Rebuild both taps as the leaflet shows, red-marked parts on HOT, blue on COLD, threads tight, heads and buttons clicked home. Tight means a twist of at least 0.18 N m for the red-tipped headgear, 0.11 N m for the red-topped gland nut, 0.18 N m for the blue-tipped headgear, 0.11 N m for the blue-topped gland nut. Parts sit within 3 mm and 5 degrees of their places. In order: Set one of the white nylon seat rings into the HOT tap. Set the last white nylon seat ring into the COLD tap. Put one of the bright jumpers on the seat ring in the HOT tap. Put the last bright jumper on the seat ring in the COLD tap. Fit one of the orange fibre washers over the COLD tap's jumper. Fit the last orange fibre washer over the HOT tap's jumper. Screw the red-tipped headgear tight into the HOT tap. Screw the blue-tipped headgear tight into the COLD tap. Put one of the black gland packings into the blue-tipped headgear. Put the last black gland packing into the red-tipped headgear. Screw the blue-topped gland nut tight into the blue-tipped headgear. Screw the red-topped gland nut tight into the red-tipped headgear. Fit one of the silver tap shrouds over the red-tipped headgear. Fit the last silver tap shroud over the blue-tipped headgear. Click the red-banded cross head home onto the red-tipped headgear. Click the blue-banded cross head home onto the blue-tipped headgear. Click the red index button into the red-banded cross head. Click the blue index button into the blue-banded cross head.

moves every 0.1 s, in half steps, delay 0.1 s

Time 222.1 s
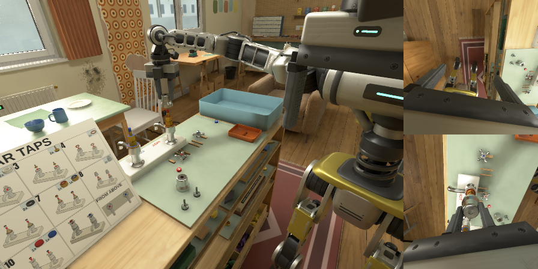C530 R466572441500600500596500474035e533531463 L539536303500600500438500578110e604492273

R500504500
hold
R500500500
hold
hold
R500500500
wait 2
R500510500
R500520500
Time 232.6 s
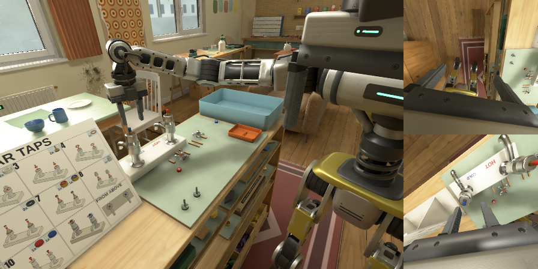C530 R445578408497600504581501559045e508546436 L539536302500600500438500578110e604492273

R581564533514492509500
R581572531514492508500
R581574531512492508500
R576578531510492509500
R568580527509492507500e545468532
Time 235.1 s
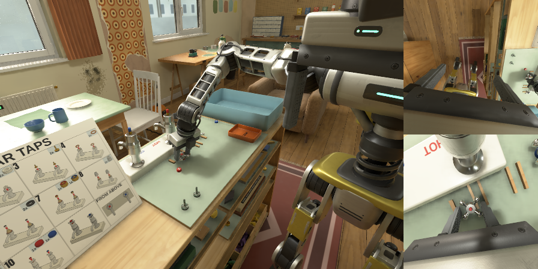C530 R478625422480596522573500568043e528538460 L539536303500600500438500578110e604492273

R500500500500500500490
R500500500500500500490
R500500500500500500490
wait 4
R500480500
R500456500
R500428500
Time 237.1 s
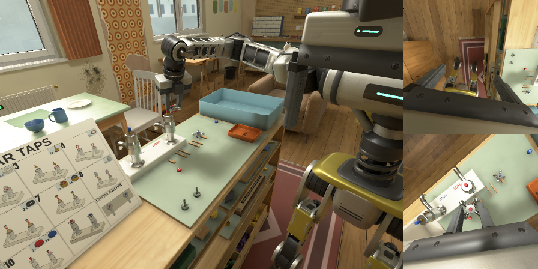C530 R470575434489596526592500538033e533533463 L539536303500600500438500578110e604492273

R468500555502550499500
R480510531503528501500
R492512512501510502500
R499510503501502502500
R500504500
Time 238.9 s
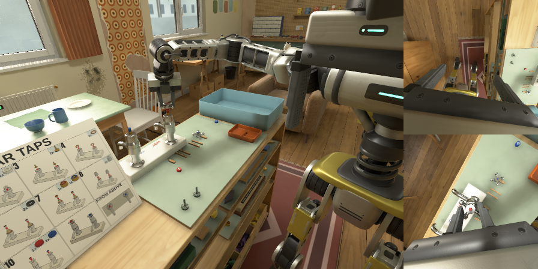C530 R466579443493595529599503514033e532533462 L540536302500600500438500578110e604492273

R499556503
R499560503499498492500
R499562503
hold
R491508505499500498500 L490502506
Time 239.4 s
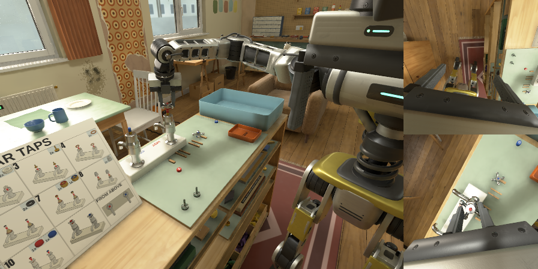C530 R466579443492595529599504514033e532533462 L540536302499600500438499578110e604492273

hold
hold
hold
hold
hold
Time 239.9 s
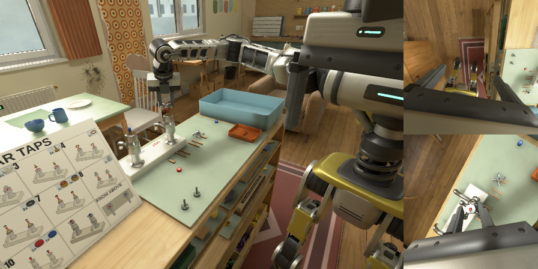C530 R465579443492595529599504514033e532533462 L539537302500600500438500578110e604493273

R500506500
R500504500
R500502500
R501498497501500497500
R503492497500500494500
R504488494500500494500
R501490491
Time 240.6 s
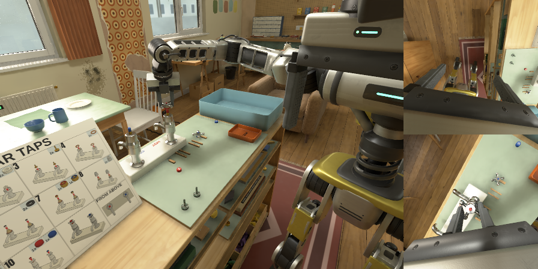C530 R465578443495596529599501514033e530534461 L539537303500600500438500578110e604492273

R499494492
R501498497500498500500
hold
hold
hold
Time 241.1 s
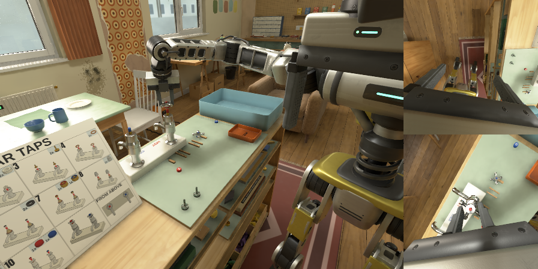C530 R465577442496596529599500515033e530534461 L539537303500600500438500578110e604492273

hold
R500500500
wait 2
R500508500500502500500
R500514500500504500500
R500518500
R500518500
R500520500
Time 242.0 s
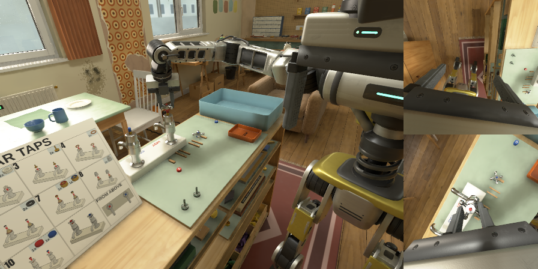C530 R465580442496596529599500513033e530534461 L539537303500600500438500578110e604492273

R500526500
R499530503
R499532503
R500534504
R498534505
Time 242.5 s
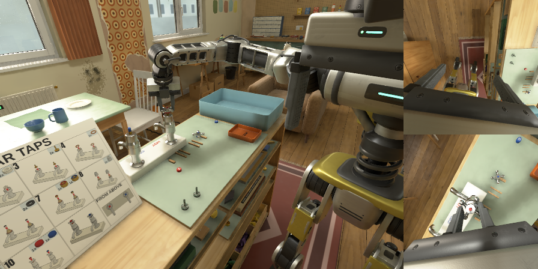C530 R465583442495595529599501513033e531533461 L539537302500600500438500578110e604492273

hold
hold
hold
R499520503
R498508501
R498502501
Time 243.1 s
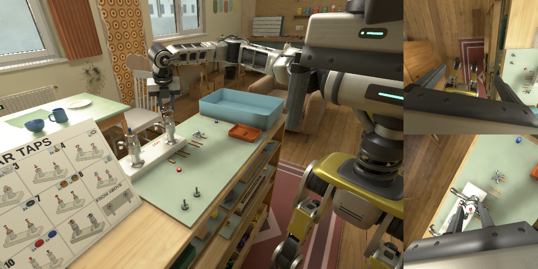C530 R465583442496595529599501513033e530534461 L539537302500600500438500578110e604493273

R500496500
hold
hold
hold
R500496500500500500511
hold
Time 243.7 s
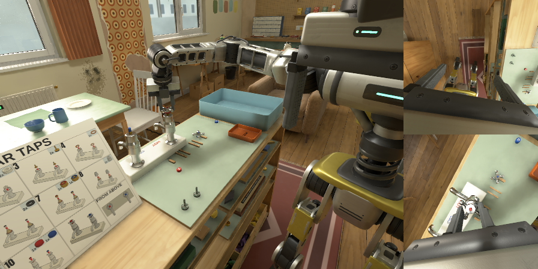C530 R465582442496596529599500513038e530534461 L539537303500600500438500578110e604492273

hold
hold
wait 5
R501502502
hold
hold
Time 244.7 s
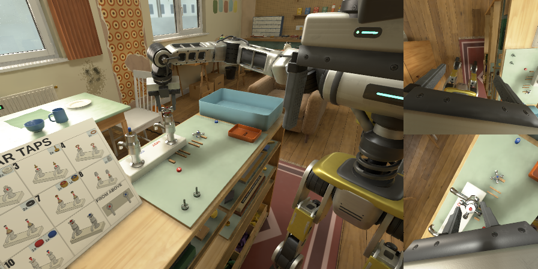C530 R465582442496596529599500513044e530534461 L539537303500600500438500578110e604492273

hold
R503478501500498500500
R509458507497492499503
R534460528489472498500
R562478551481452495500e598442544
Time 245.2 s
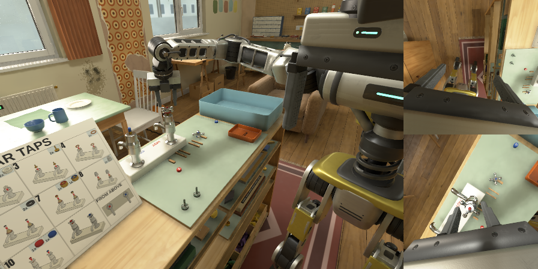C530 R468576444495597525597499522047e535530464 L539537302500600500438500578110e604492273

R578496564477442492500e615452544
R583514565477440490500e612472534
R579534562480442488500e595490524
R573550557482446488500
R555572543487458488500
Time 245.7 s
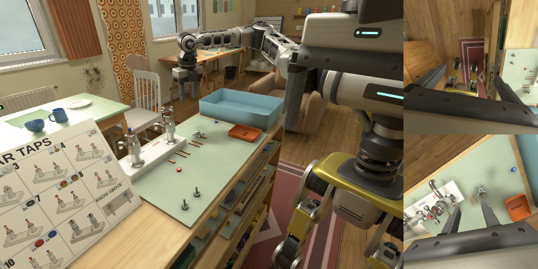C530 R487580460495600506576500565047e558523472 L539537303500600500438500578110e604492273

R537592529493472492500
R518606514498486494500
R506608504e482524503
R500602500e477526502
R500590500e477524500
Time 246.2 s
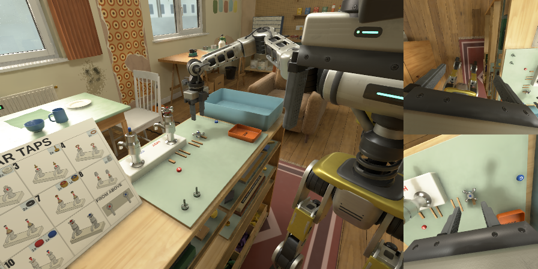C530 R494606465501600500564500577047e562527473 L539537303500600500438500578110e604492273

R500564500e480516499
R498538501e484506498
R500520500e493500498
R500510500
hold
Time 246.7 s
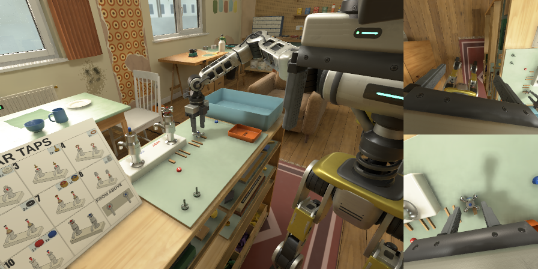C530 R494619465501600500564500577047e557531473 L539537303500600500438500578110e604492273

hold
R500500500
hold
R500504500
R500516500500506500500
R499530498501512502500
R501532497
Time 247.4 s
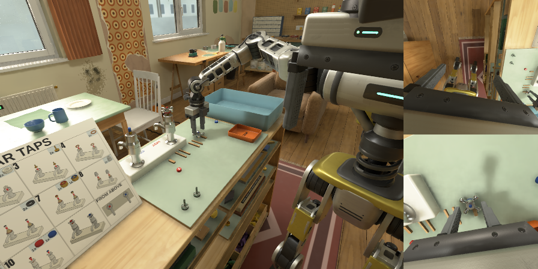C530 R494622465500600500567500574047e556531473 L539537303500600500438500578110e604492273

R502526499500504500500
R501516502
R500510500
hold
hold
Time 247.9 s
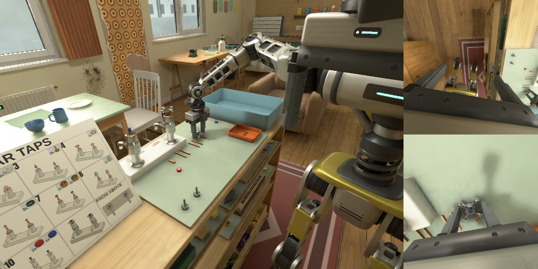C530 R494627465500600500568500573047e554532472 L539537303500600500438500578110e604492273

R500500500500500500460
R500500500500500500460
R500500500500500500460
hold
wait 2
R500478500
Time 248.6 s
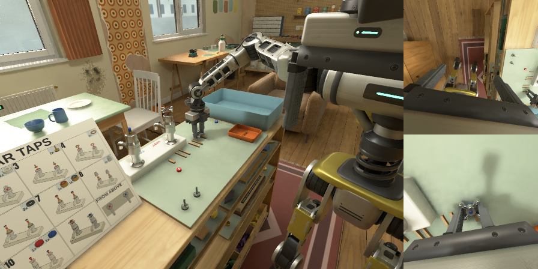C530 R494627465500600500568500573032e554532472 L539537303500600500438500578110e604492273

R500452500
R500424500e534488506
R500404500
R500394500
R500392500
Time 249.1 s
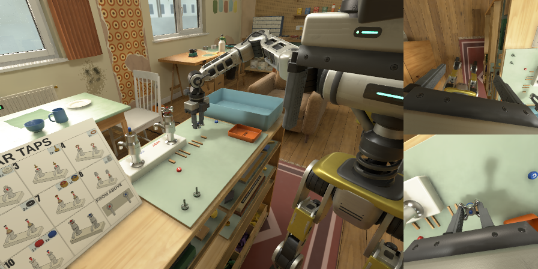C530 R494609465500600500568500573032e562527473 L539537303500600500438500578110e604492273

R500392500e521480498
R497394499e515486499
R489396489500504500500e497488497
R475406475500508500500
R455432451499514498500
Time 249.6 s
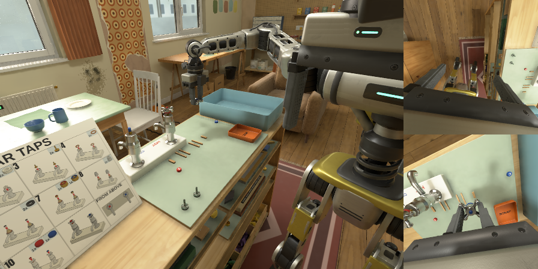C530 R493583464500600500569500572032e565524473 L539537303500600500438500578110e604492273

R436458434499522498500
R426484425500524500500
R425498422501526502500e410530477
R424504420501526502500
R425504422498526501500
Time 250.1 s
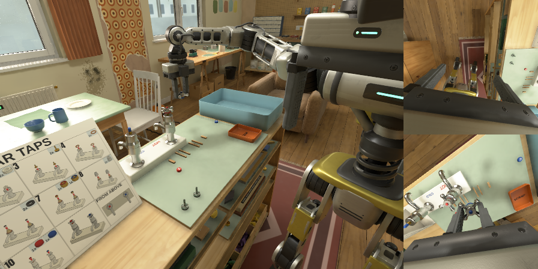C530 R476572445500600500583499556032e541528466 L539537303500600500438500578110e604492273

R425506422498526501500
R425506422501526502500
R425506422501526502500
R424504420500526500500
R424504420500526500500
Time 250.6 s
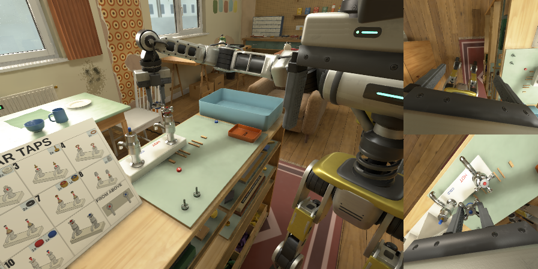C530 R456574424500600500594500534032e515545447 L539537303500600500438500578110e604492273

R427506421501524502500e436514400
R437510432501520502500e453492417
R449512447501516502500e468486433
R469514469501510502500
R487516488501504502500
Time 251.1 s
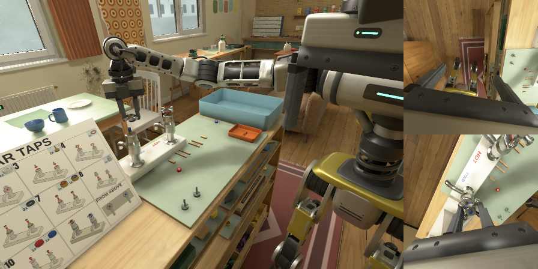C530 R440576407501600500599499516032e504546428 L539537302500600500438500578110e604492273

hold
R498504501
hold
R500500500
hold
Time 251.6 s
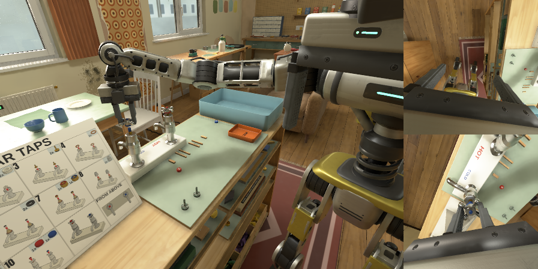C530 R439579405500600500599500515032e504546426 L539537303500600500438500578110e604492273

hold
hold
R501506502
R501514504
R501518502
R500520500
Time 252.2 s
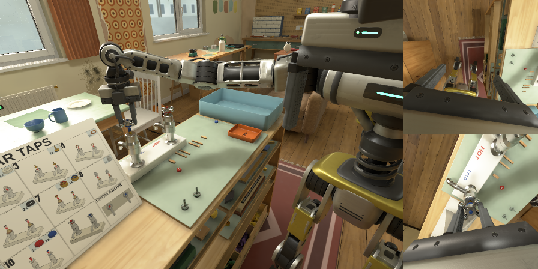C530 R439581406500600500599500515032e504547427 L539537303500600500438500578110e604492273

R500522500
R500532500
R500542500
R500550500
R499554498
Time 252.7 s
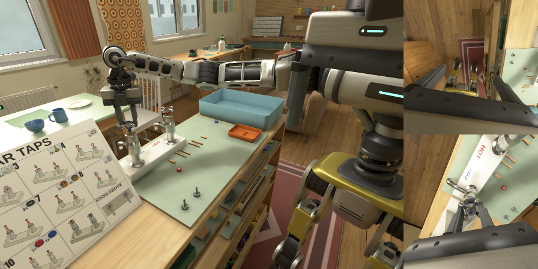C530 R439581406498600499599503514033e505548429 L540536303499600500438500578110e604492273

R497550497
hold
hold
hold
hold
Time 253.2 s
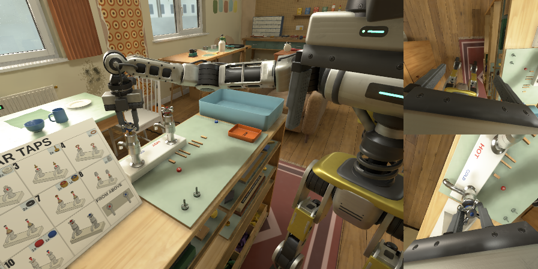C530 R440585405500600499599500514031e505549428 L540537302500600500438500578110e604492273

R494514502
R494504502502500499513
R494500500
R494500500501500502500
hold
R501496502
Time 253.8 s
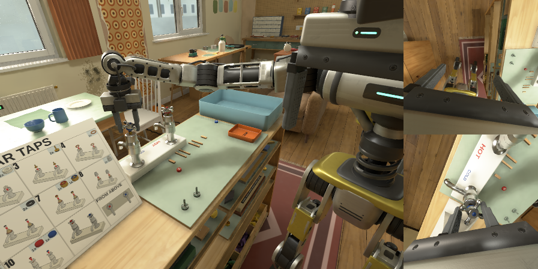C530 R439585405500600500599500514044e504549428 L539537303500600500438500578110e604492273

R501484502
R500468500
R499466498
R499472498
R500486500
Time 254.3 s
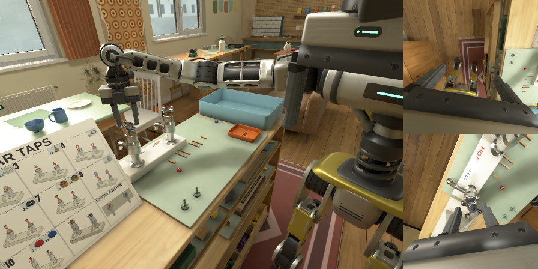C530 R439579406500600500599500514044e504547427 L539537303500600500438500578110e604492273

R500496500
hold
R501500497500500500467
hold
R500500500
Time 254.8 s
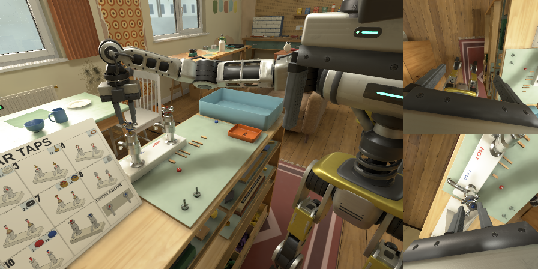C530 R439578405500600500599500514014e504546427 L539537303500600500438500578110e604492273

hold
R498504501
R500510500
R500520500
R498530501
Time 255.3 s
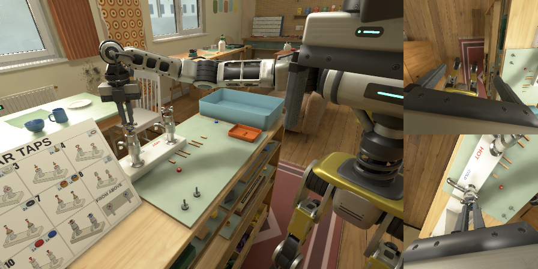C530 R439578405499600500599501514011e504546427 L539537302500600500438500578110e604492273

R498540501
R497552503
R497560503
R497564503
R497568503
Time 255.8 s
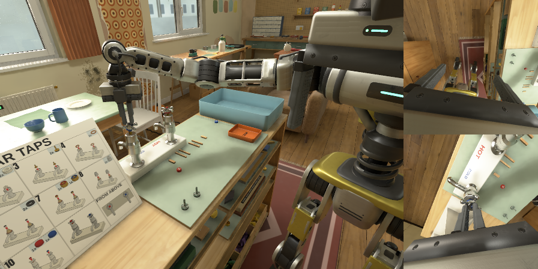C530 R439578405497600499599503514011e504547428 L540536302499600500438499578110e604492273

hold
hold
R490510502499500498500 L488504502
hold
hold
hold
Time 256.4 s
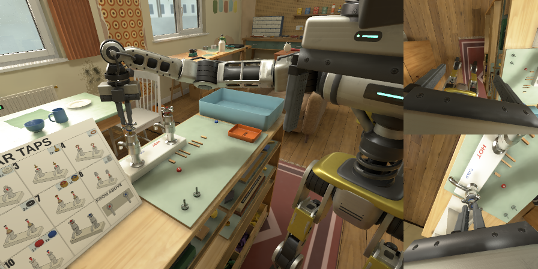C530 R438578405497600498599503514011e504547427 L538537303500600500438500578110e604493272

L500498500
hold
R503504501501500497500
R508502503502500495500
R510500503504500494500
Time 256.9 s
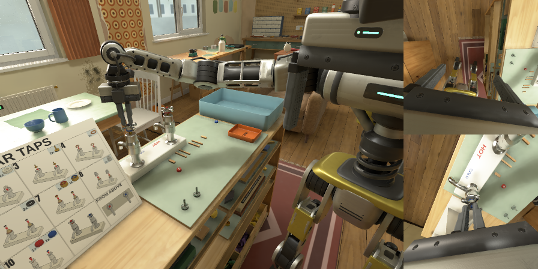C530 R438578405498600499599502514011e504547428 L539537302500600500438500578110e604492273

hold
hold
hold
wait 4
R497502499
R495504498498500501500
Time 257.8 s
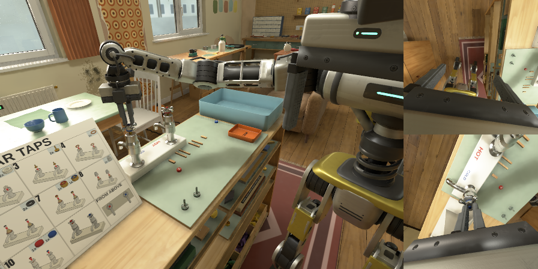C530 R439578405500600501599500514011e504546427 L539537303500600500438500578110e604492273

R496510500
R498516501
R501520502
R503530501
R503536501
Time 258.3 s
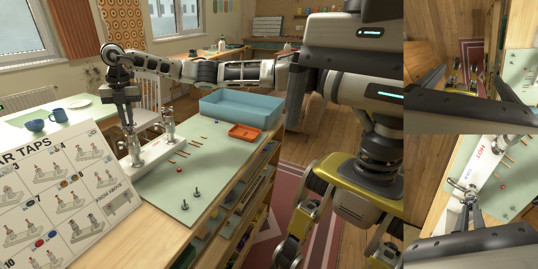C530 R439580405498600499599502514011e504547427 L539537302500600500438500578110e604492273

R503534501
R503536503
hold
hold
R503522501
R500510500
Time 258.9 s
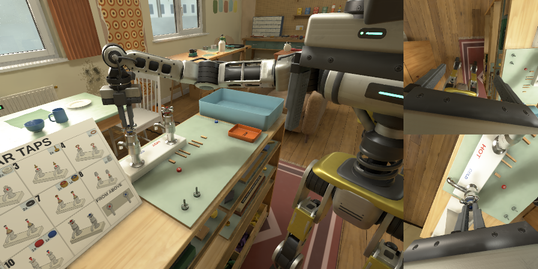C530 R439580405497600499599503514011e504548428 L539537302500600500438500578110e604492273

R500502500
R500498500501500497533
R500496500
hold
hold
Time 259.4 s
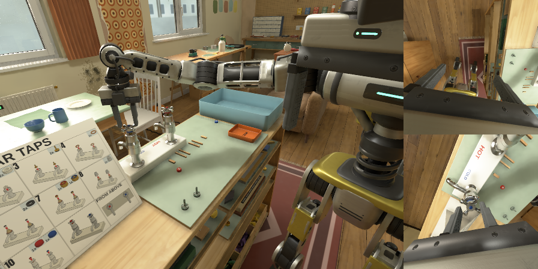C530 R439580405500600500599500514044e504547427 L539537303500600500438500578110e604492273

R500502500
R501510502
R501520502
R501520502
R500516500
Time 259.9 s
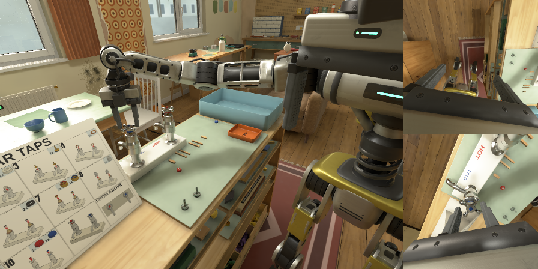C530 R439582405500600500599500514044e504548427 L539537303500600500438500578110e604492273

R500510500
R500506500
hold
hold
R501502502500500500460
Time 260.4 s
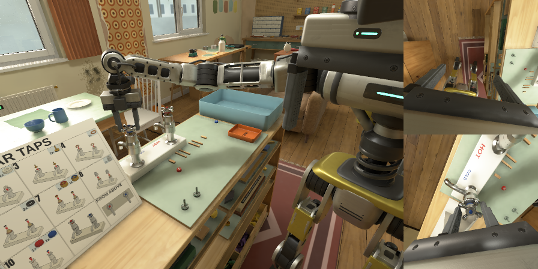C530 R439584405500600500599500514044e504549428 L539537303500600500438500578110e604492273

R501502502500500500460
R500500500500500500466
hold
hold
hold
R501498502
hold
hold
R501496502500500500512
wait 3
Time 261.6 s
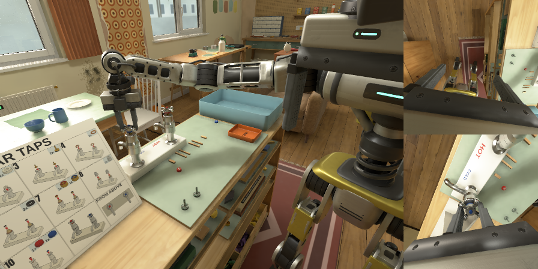C530 R439584405500600500599500514032e505549428 L539537302500600500438500578110e604492273

hold
hold
R499502498
hold
hold
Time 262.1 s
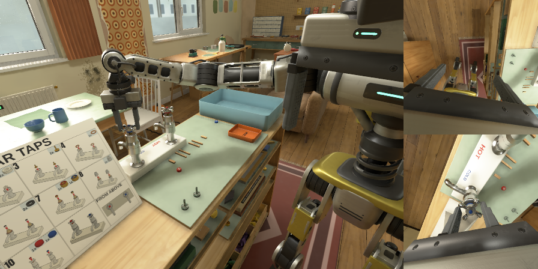C530 R439584405500600500599500514044e504549428 L539537303500600500438500578110e604492273

hold
R500478500
R506456500500500500484
R538456498500496500500
R571474496500490500500e534494571
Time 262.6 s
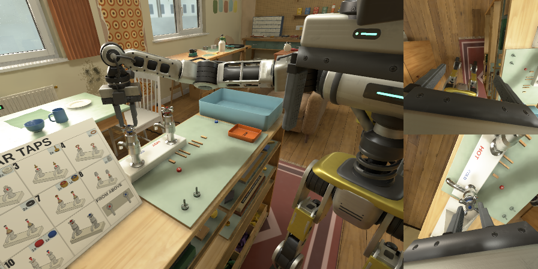C530 R442577405500600500599500515028e505547430 L539537302500600500438500578110e604492273

R593506496500488500500
R601536495500486500500
R600554492499486498500
R593562492499488498500
R581576494499490498500
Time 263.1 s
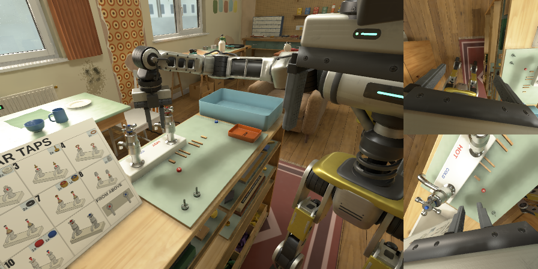C530 R467586404499600501596501527028e519543452 L539537303500600500438500578110e604492273

R565590496499492498500
R540602498499494496500
R518606497
R506602498
R502592499
